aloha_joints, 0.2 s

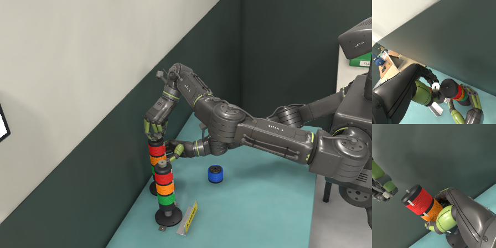R joints 58 -9 -69 47 -27 -20 162, 664 218 937, 34 92 -20, 94 -34 0, 50, tips 16 15 124, 20 79 125, 3 80 125, -13 79 121, -28 88 110. L joints 103 17 -97 54 65 -103 100, 643 232 1058, 0 0 -100, -35 -94 0, 19, tips 15 -28 124, 24 -63 126, 6 -62 125, -10 -42 57, -22 -42 52. Torso joints 402. Base. Camera -76 1110 1798, 48 -70 -53, -85 -53 -6
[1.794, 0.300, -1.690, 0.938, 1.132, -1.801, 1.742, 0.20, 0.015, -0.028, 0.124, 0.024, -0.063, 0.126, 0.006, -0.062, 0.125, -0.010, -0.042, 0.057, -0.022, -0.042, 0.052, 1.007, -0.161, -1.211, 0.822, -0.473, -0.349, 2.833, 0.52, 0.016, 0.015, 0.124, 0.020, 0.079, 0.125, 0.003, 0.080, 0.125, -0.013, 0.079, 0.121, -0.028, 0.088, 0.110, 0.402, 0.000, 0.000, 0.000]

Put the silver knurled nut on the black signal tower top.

[1.774, 0.226, -1.691, 0.806, 1.118, -1.765, 1.696, 0.04, 0.017, -0.042, 0.121, 0.023, -0.054, 0.123, 0.006, -0.058, 0.124, -0.010, -0.043, 0.056, -0.022, -0.042, 0.051, 1.007, -0.161, -1.212, 0.823, -0.468, -0.349, 2.833, 0.37, 0.018, 0.054, 0.112, 0.020, 0.057, 0.121, 0.004, 0.067, 0.122, -0.012, 0.072, 0.121, -0.028, 0.088, 0.110, 0.402, 0.000, 0.000, 0.000]
